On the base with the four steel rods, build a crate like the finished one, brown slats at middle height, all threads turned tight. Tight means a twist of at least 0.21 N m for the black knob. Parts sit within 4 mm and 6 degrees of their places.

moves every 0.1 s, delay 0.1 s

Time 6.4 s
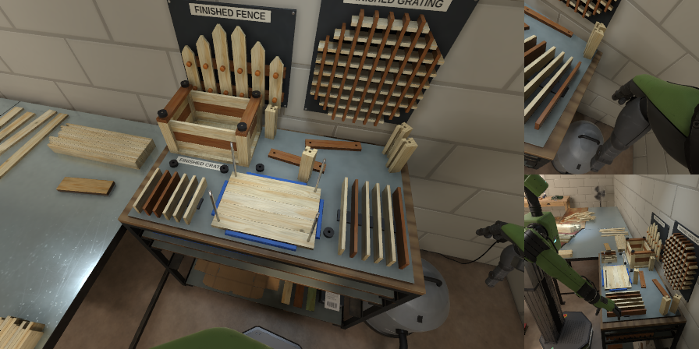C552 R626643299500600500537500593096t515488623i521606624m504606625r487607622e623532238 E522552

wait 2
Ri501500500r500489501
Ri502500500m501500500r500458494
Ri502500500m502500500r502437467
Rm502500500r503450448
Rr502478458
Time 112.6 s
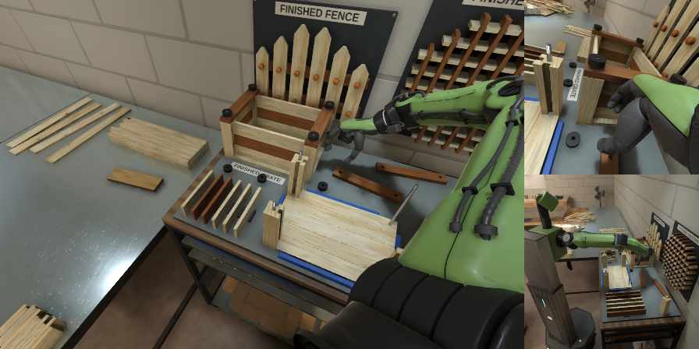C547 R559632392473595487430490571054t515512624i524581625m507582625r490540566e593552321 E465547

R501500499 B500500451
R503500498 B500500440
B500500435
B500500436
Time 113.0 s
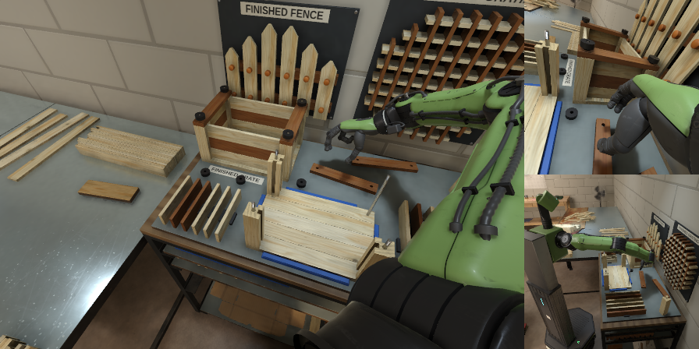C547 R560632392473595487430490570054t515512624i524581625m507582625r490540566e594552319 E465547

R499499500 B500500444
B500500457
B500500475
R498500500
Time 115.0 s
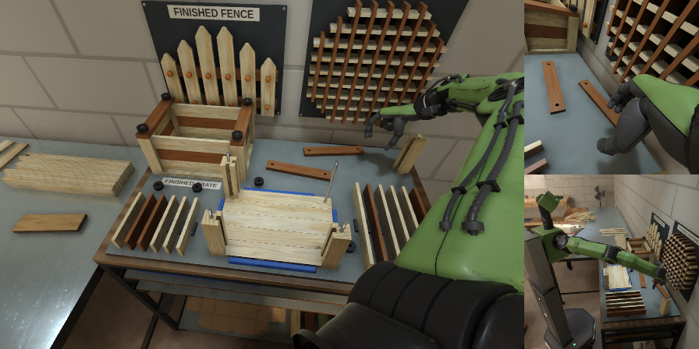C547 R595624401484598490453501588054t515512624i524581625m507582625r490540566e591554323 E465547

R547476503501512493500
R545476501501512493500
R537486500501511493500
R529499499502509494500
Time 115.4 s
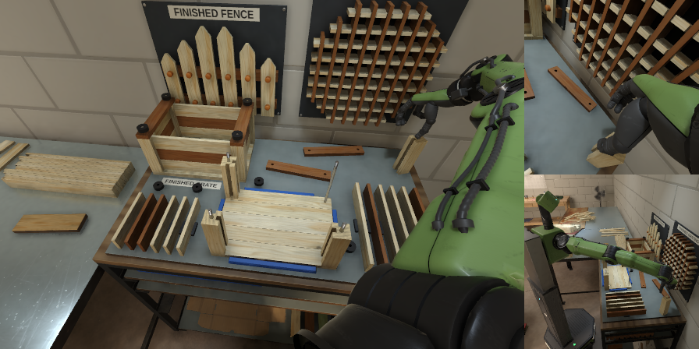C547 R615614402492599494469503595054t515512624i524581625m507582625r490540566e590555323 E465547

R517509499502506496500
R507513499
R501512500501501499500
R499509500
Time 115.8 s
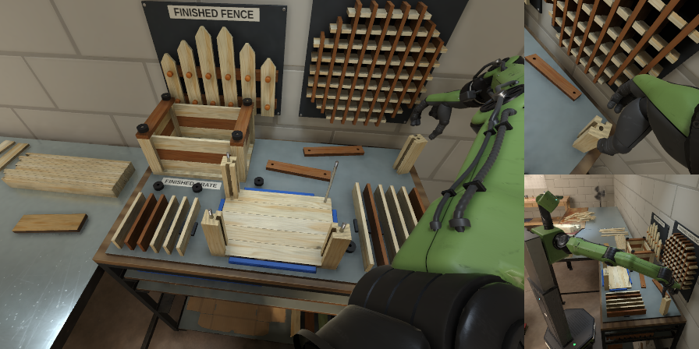C547 R621618402496600496477503597054t515512624i524581625m507582625r490540566e592557322 E465547

R499505500
hold
hold
hold
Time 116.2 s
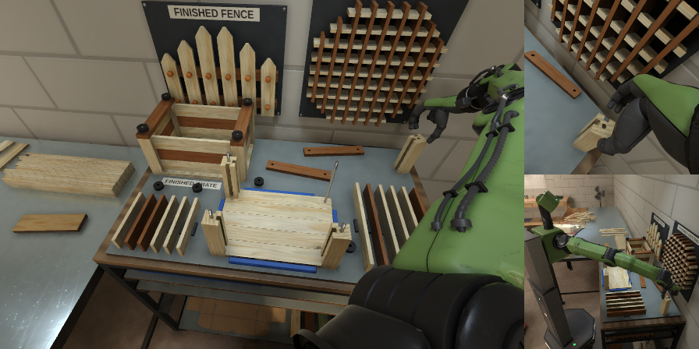C547 R621620402496600497477502597054t515512624i524581625m507582625r490540566e592557322 E465547

R500505500500500499500
R500510500501500499500
R500513499501500499500
R499512499501500498500
R499512500501500498500
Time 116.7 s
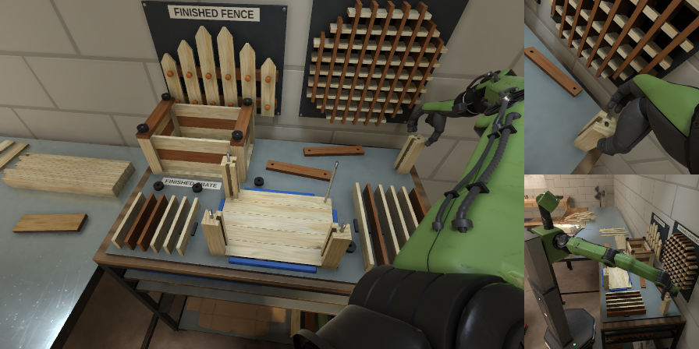C547 R621624402498600498477501597054t515512624i524581625m507582625r490540566e593558321 E465547

R499510500502500499500
R500506500501500499500
hold
hold
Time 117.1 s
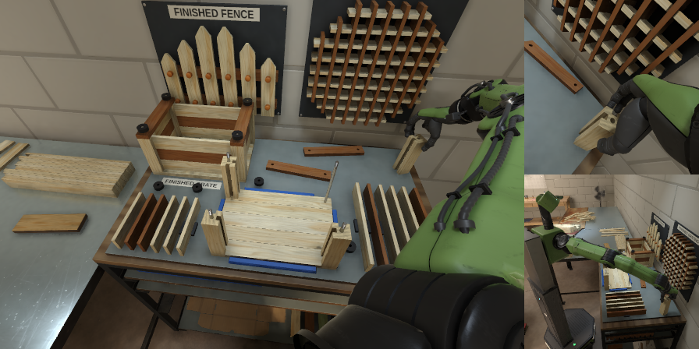C547 R621628402500600499477501597054t515512624i524581625m507582625r490540566e594558320 E465547

Rt500505500i500496500m500496500
Rt500506500i500495500m500495500
Ri500495500m500495500
Rt500504500i500495500m500495500
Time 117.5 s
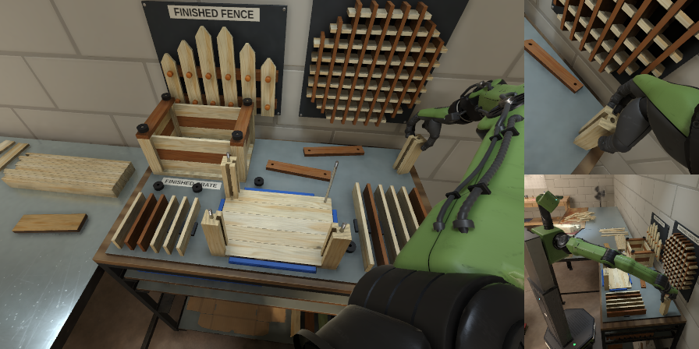C547 R621628402500600499477501597045t515517624i524577625m507577625r490540566e594558320 E465547

Rt500503500i500495500m500495500
Rt500503500i500495500m500495500
Rt500503500i500495500m500495500
Rt500503500i500495500m500495500
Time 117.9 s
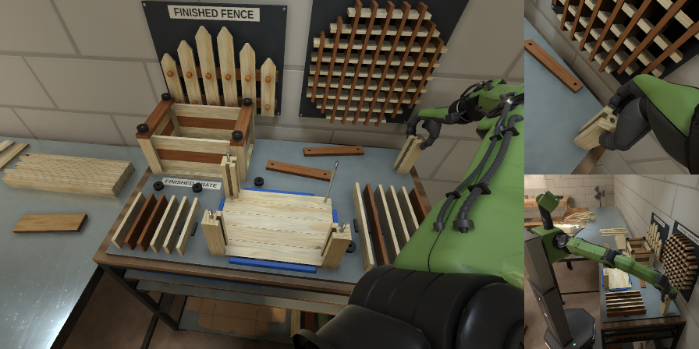C547 R621628402500600499477501597037t515520624i524572625m507572625r490540566e594558320 E465547

Rt500499500i500499500m499500500
Rt500505499i500499499m500499499
Rt501511499i500497499m500497499r500500497
Rt501514498i499495499m500495499
Rt501512498i499494499m500494498r500500497
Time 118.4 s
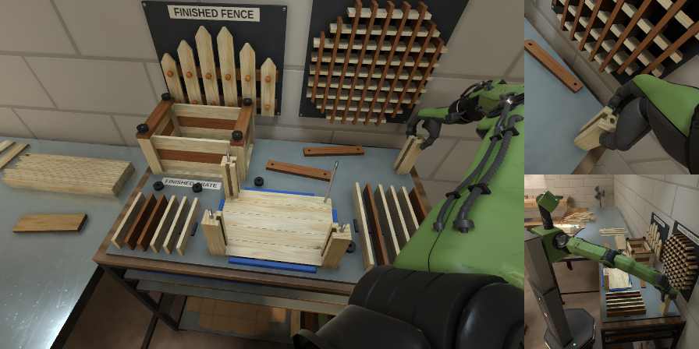C547 R621628402500600499477501597034t515521624i524570625m507571625r490540564e594558320 E465547

Rt501512498i499492499m499492498r500500497
hold
Rr500500497
Rt501513497r500501497
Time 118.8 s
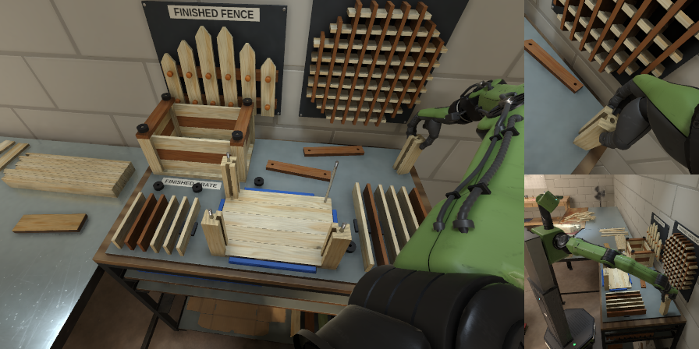C547 R621628402500600499477501597033t515521624i523570626m506570625r490540561e594558320 E465547

R500499499
R500495500500500501500
R501490500500500501500m500494498r500501498
R501486501500500501500
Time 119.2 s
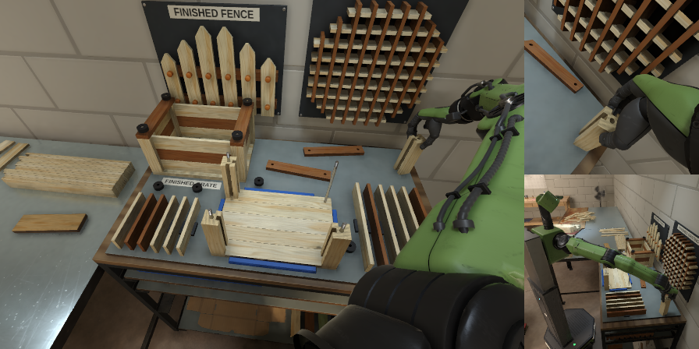C547 R621627402499600499477501597033t515521624i523570626m506570625r490541558e593558320 E465547

R501486500500500501500
R500491500t500513497r500501499
hold
hold
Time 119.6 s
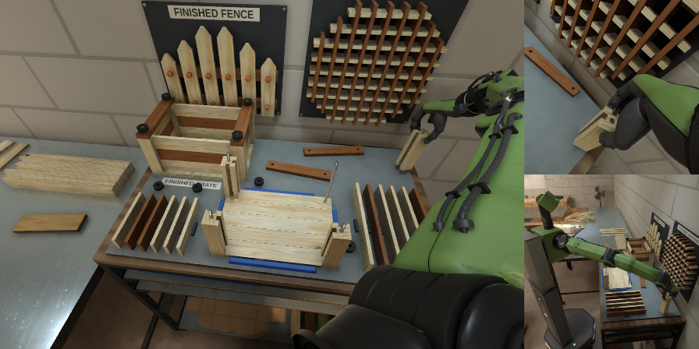C547 R622622402498600499477500597033t515521624i523570626m506570625r490542556e593557321 E465547

hold
R492499502500498501500
R482498504500495502500
R471498506500492502500
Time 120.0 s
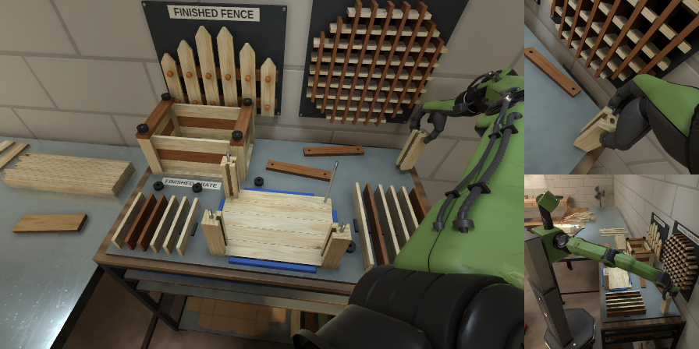C547 R620622403497600499475500597033t514521624i523569626m506570625r490543556e592557322 E465547

R463498508500490503500e494492505
R455498507500488505500
R451498506500487506500
R449493506500487505500
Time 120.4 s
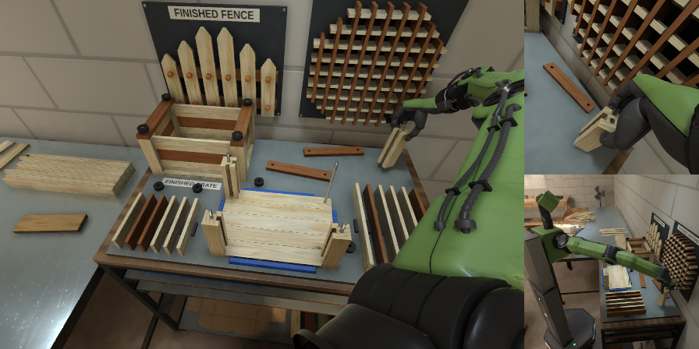C547 R603622406491600498460499592033t514521624i523569626m506570625r490543556e590553323 E465547

R450489505500488505500
R451484505501487504500
R453482504502487503500
R457480504502487501500
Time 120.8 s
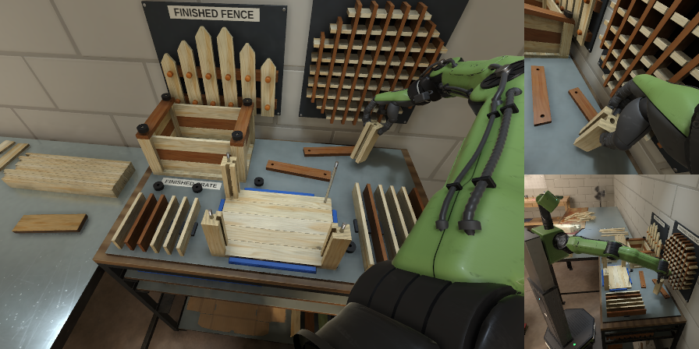C547 R582617408486599496443495582033t514521624i523569626m506570625r490543556e586547326 E465547

R463481503501488499500
R472485503501491498500
R481490502501494498500
R491495500501496499500
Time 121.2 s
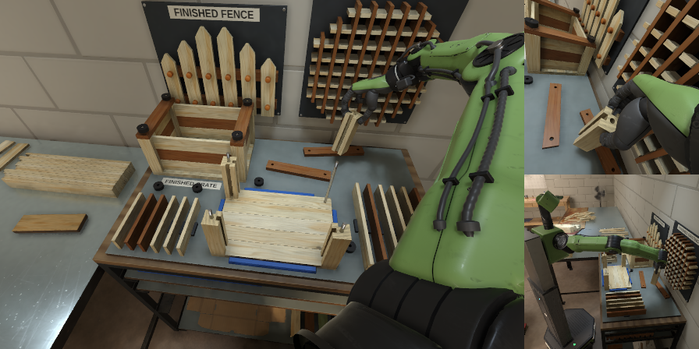C547 R568610410489599496431495572033t514521624i523569626m506570625r490543556e581542328 E465547

R498498499
hold
hold
B500500499
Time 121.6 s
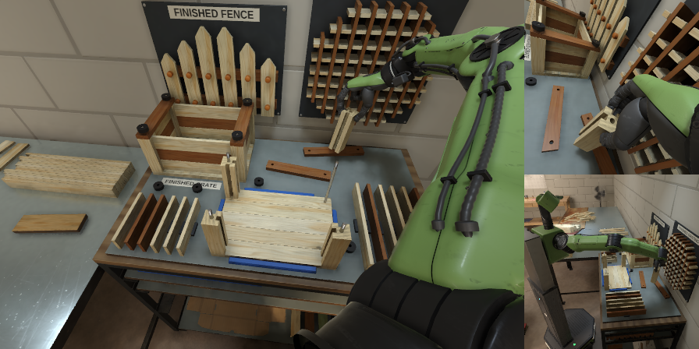C547 R566610410489599497429495571033t514521624i523569626m506570625r490543556e581542329 E465547

B500500490
B500500474
B500500456
R503499499 B500500442
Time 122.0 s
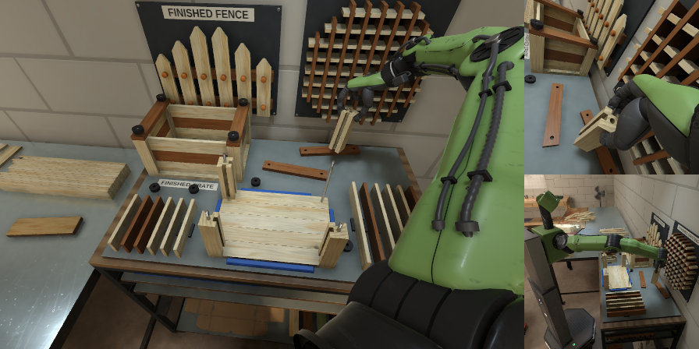C547 R566609410489599496429495571033t514521624i523569626m506570625r490543556e584541327 E465547

R503499499 B500500435
R502500499500501500500 B500500435
B500500442
B500500454
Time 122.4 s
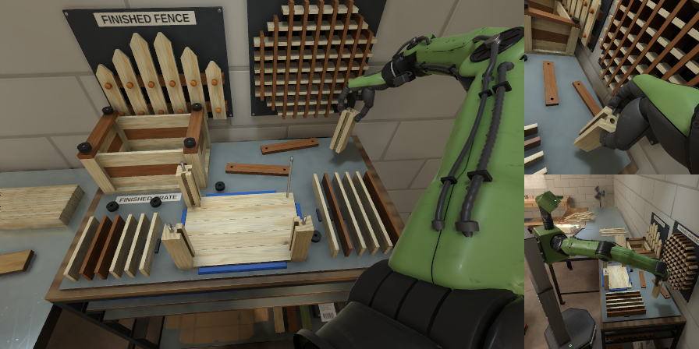C547 R567610410489599497430495571033t514521624i523569626m506570625r490543556e581542328 E465547

R497499500 B500500470
hold
R496499500
hold
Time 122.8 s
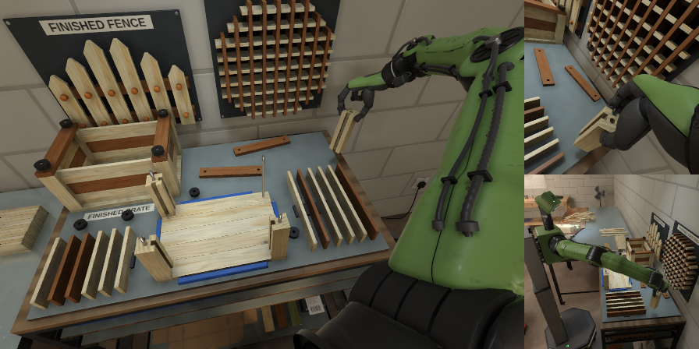C547 R566610410489599497430495571033t514521624i523569626m506570625r490543556e581542329 E465547

hold
hold
R501499499500500500500
hold
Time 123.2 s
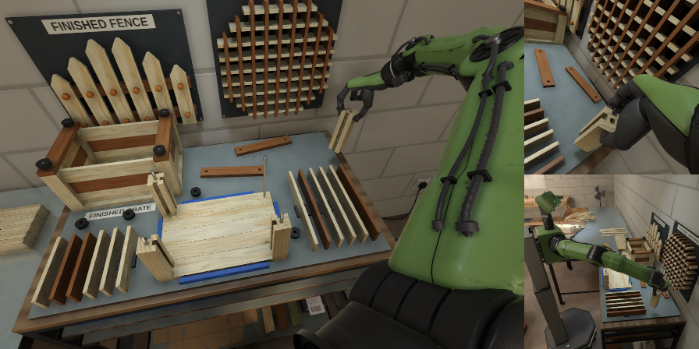C547 R566610410489599496430495571033t514521624i523569626m506570625r490543556e581542329 E465547

hold
R491495499500497500500t502513498i499493498
R482491498500495501500
R471485497501491501500
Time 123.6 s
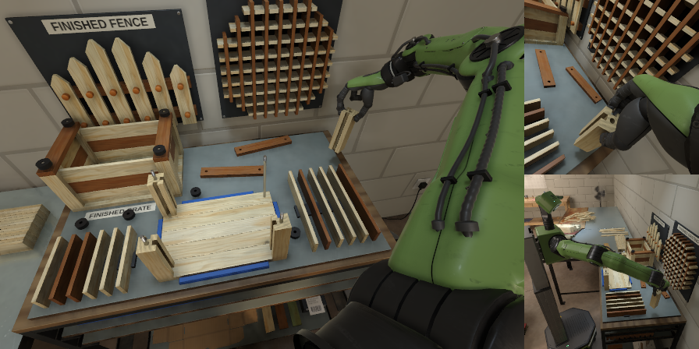C547 R565609410489599496429495570033t514521624i523569626m506570625r490543556e581541329 E465547

R462480494501488501500
R456476491501486501500
R454473488502485501500
R454472485502484501500
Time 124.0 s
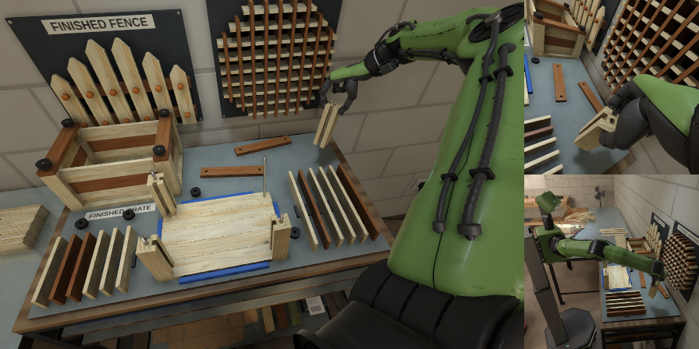C547 R548600407488599495417493555033t515521624i523569625m506569625r490543556e575532329 E465547

R455472481502484501500
R456472478501483500500
R458471475502483499500
R460472472502483499500
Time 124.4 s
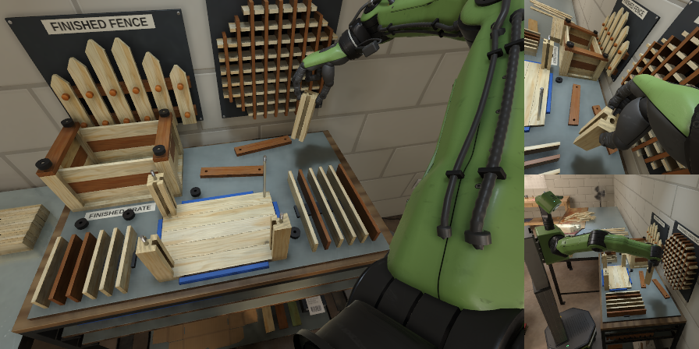C547 R530589400489599496407492536033t515521624i523569625m506569625r490543556e571525328 E465547

R462472468502483499500
R465472465502482498500
R468474463502482497500
R471478460502482496500
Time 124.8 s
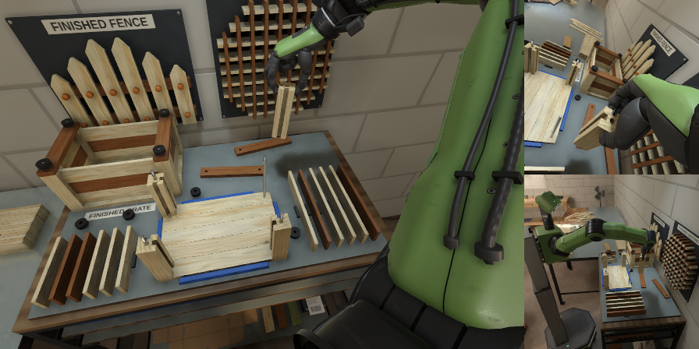C547 R512576385494600497400494507033t515521624i523569625m506569625r490543556e564510323 E465547

R475485461501483496500
R483500469501487497500
R491515480500491499500t500514497
R498519491499496500500
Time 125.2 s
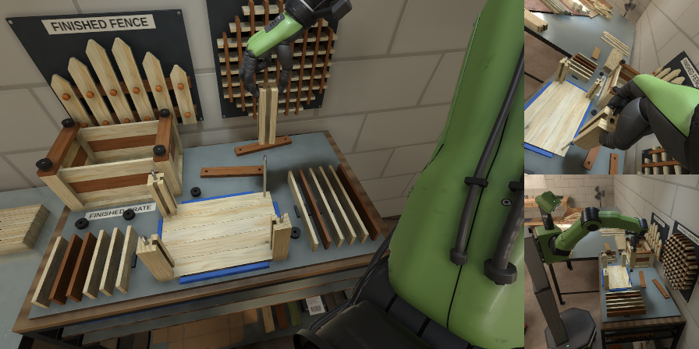C547 R503573371500600499401500485033t515521624i523569625m506569625r490543556e561504320 E465547

R501515498
R501511499499500500500
R500507499
R499504499
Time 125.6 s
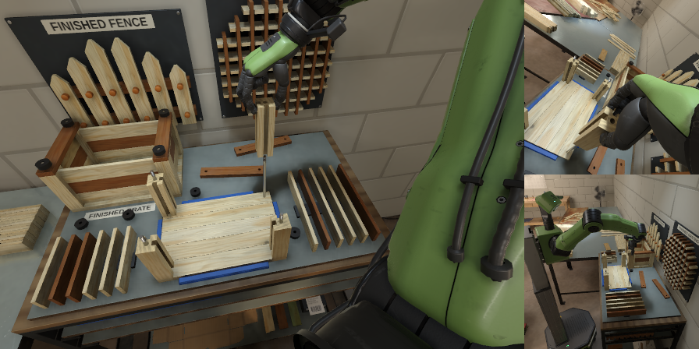C547 R503579370500600497402499482033t514521624i523569625m506569625r490543556e561506321 E465547

hold
hold
hold
R500500500500499499500
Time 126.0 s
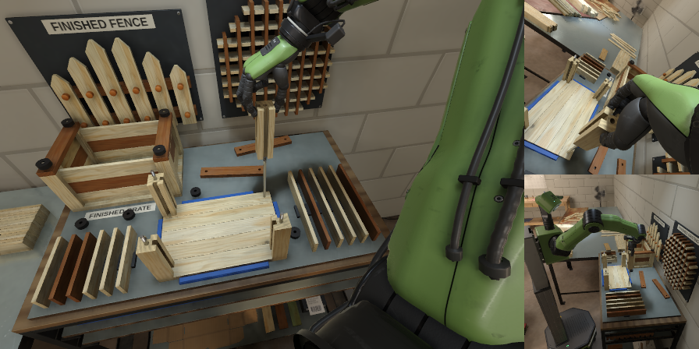C547 R503580370500600497402500483033t514521624i523569625m506569625r490543556e561506321 E465547

R501501501
R500501502500499499500
R500501501
hold
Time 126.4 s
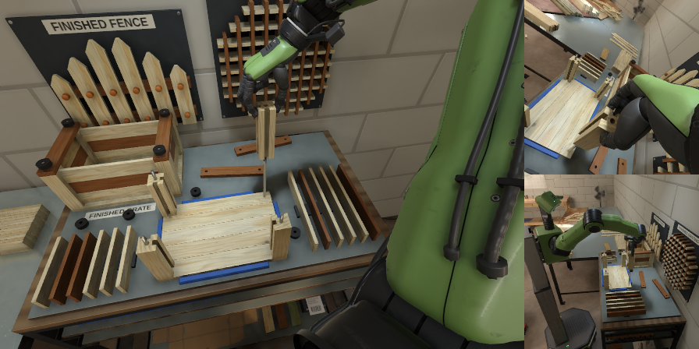C547 R503580370501600497402501481033t514521624i523569625m506569625r490543556e560506322 E465547

hold
R499500499
R499502500
R499504500
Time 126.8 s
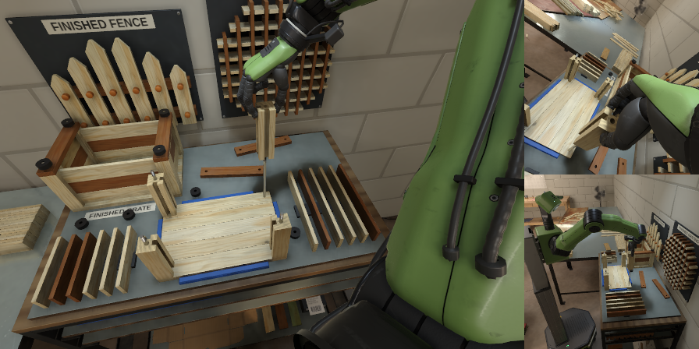C547 R503581370501600497402501481033t514521624i523569625m506569625r490543556e560506322 E465547

R500505500
R500505500
R500505500
R499505500
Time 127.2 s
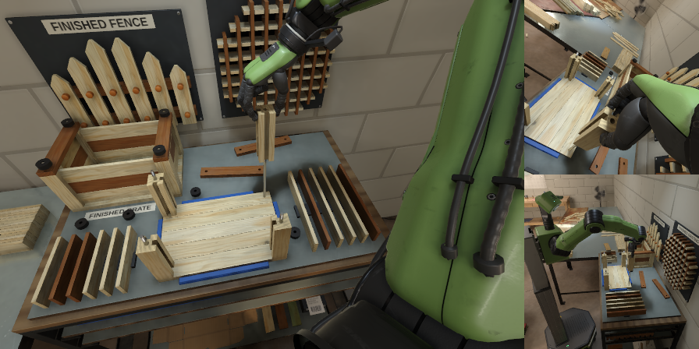C547 R503583370501600497402501481033t514521624i523569625m506569625r490543556e560507322 E465547

R499504500
R498503500501500500500
R497502500502500500500
R496502499502500500500
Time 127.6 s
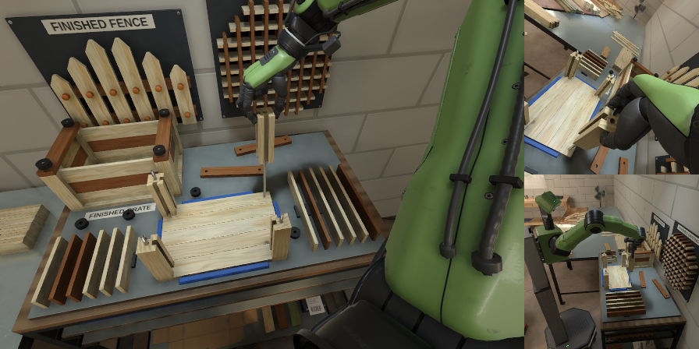C547 R503585370501600499402501481033t514521624i523569625m506569625r490543556e559508323 E465547

R496502500502500500500
R497503500502500500500
R499503500
R500503499
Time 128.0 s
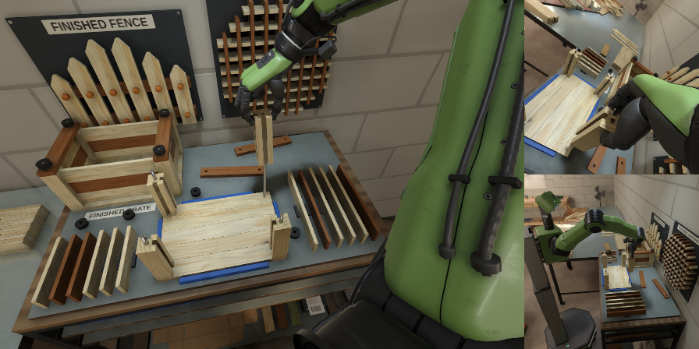C547 R501586370502600501402502481033t514521624i523569625m506570625r490543556e559507323 E465547

R501503499499500501500
R502503499
R503503498498500501500
R503502498498500501500
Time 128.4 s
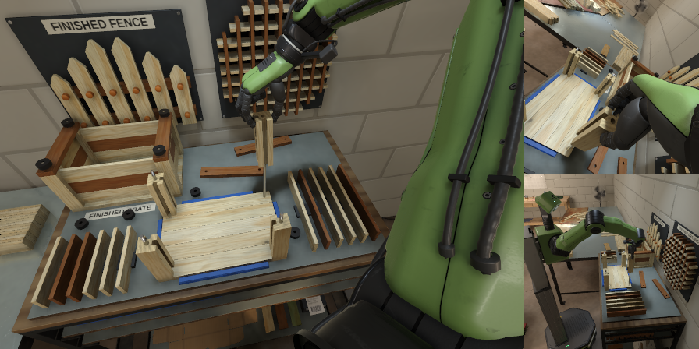C547 R502588370501600500402501481033t514521624i523569625m506570625r490543556e560508323 E465547

R503502498498500501500t502513497m501494498
hold
hold
hold
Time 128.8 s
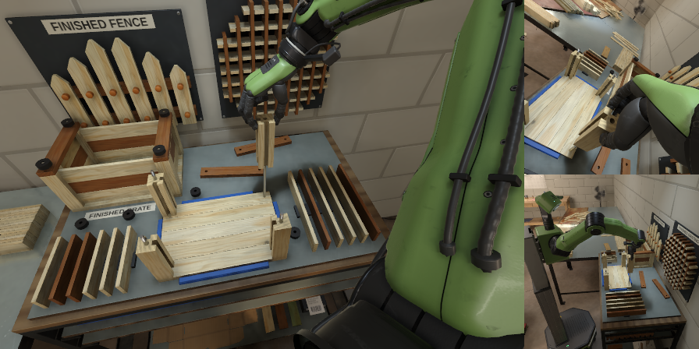C547 R503588370500600498402500481033t515521624i523569625m507569625r490543556e561509324 E465547

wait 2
R500501500
R500506500e501506500
R500513499e501514500
R500519499e500520500
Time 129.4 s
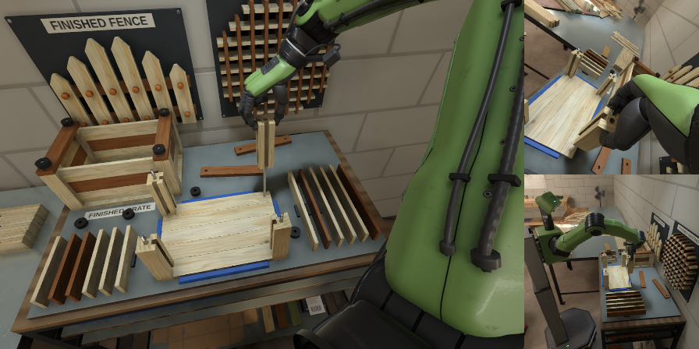C547 R503589370500600498402499481033t515521624i523569625m507569625r490543556e561510324 E465547

R500524500e500522501
R500525500e500522501
R500522500e500521501
R500520499e500521500
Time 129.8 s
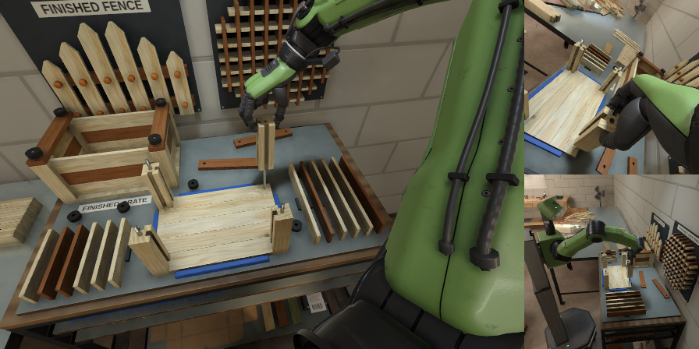C547 R503590369500600498402500481033t515521624i523569625m507569625r490543556e561510324 E465547

R500520499e500521500
R500520500e500521500
R500520500e500521500
R499520500e500521500
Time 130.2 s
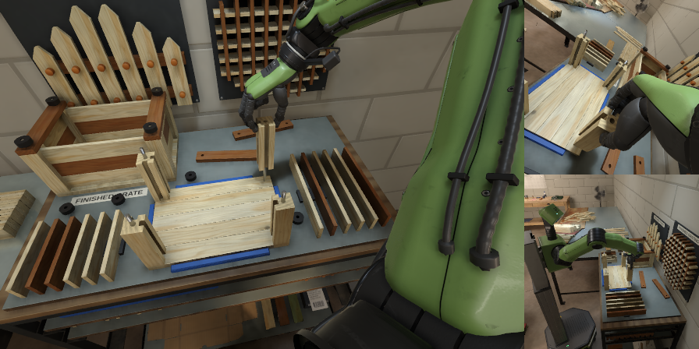C547 R503590370500600498402499481033t515521624i523569625m507569625r490543556e561510324 E465547

R499521499e500521500
R500521499e500521500
R500520500t502514498i499494499e500520500
R500519500e500520500
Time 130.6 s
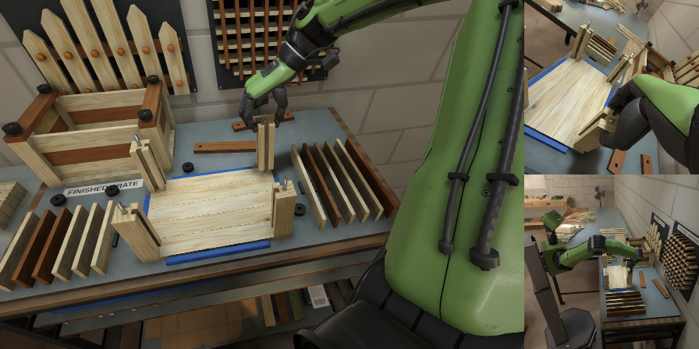C547 R503590369500600498402500481033t515521624i523569625m507569625r490543556e561510324 E465547

R500515500e500519499
R500509500e500514498
hold
hold
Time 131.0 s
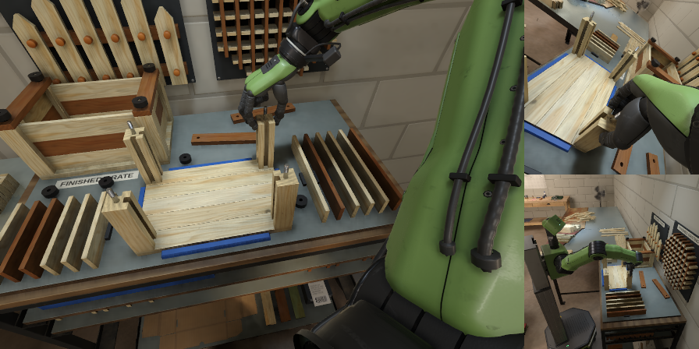C547 R503588370500600498402500481033t516521624i523570626m507570625r490543556e561509324 E465547

R500501499
hold
hold
R500501499500499500500
hold
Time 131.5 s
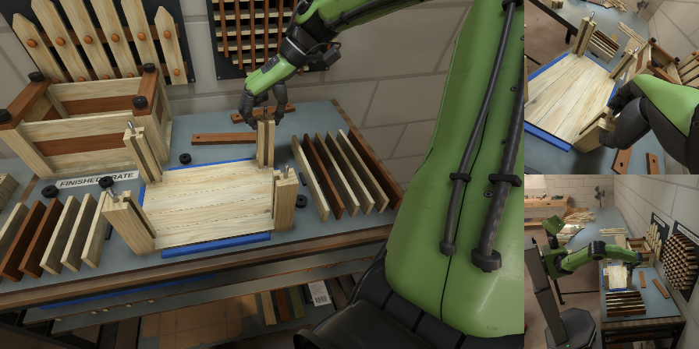C547 R503588369500600498402500481033t515521624i523570626m507570625r490543556e561509324 E465547

R500501500500499500500
Rt501510498i500495499m499496499
Rt500503500i500498500m500498500
R499501500500500500500t500499500i500501500m500501500
Rt500498500i500502500m501502500
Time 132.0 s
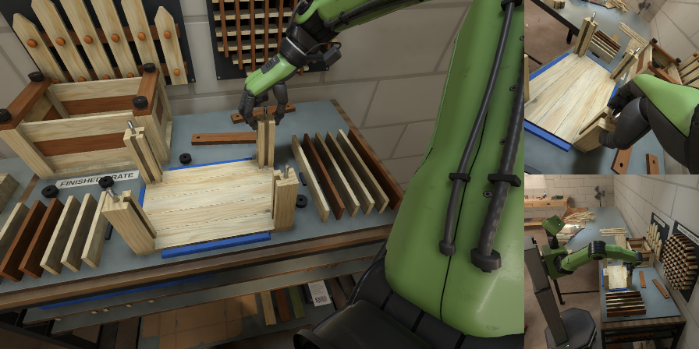C547 R503588370500600498402500480035t515520625i523570626m507570625r490543556e561509324 E465547

R500501500t500497500i500504500m500503500
Rt500496500i500504500m500504500
Rt500494500i500507500m500507500r500498504
Rt500496500m499506500r500497506
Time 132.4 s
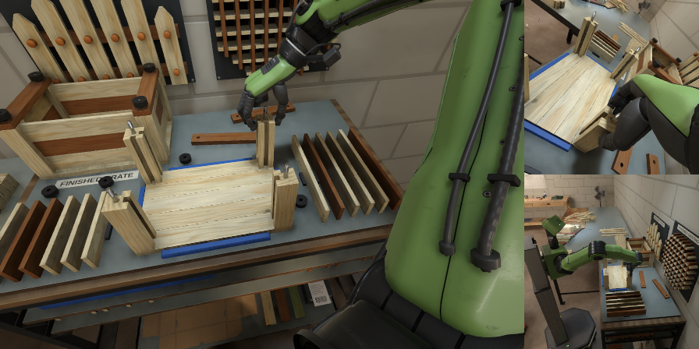C547 R503588369500600498402500480045t515516625i523576626m507575625r490542557e561509324 E465547

Rt500498500r500498507
Rr500500506
hold
R499496500
